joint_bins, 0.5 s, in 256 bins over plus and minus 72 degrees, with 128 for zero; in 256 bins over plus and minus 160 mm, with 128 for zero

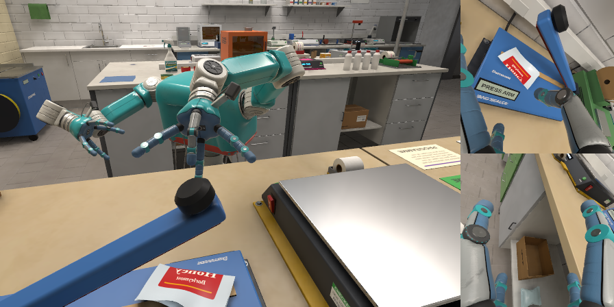R joints 67 30 -20 75 112 -89 42, 519 -53 932, -27 88 -39, 96 24 -12, 126, tips 0 -73 123, 72 0 123, 0 72 123, -72 0 123. L joints 130 67 -121 69 -109 47 68, 725 466 1089, 81 39 -44, 39 20 90, 70, tips 0 4 121, 96 0 108, 0 -79 120, -96 0 108. Torso joints 268. Camera 1039 723 1297, -78 -46 -44, -51 86 0

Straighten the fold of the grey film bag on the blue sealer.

128 128 128 128 128 128 128 255 128 128 128 128 128 128 128 128 128 128 128 128 141 132 130 137 150 149 116 140 128 128 128 128 128 128 128 128 128 128 128 128 128
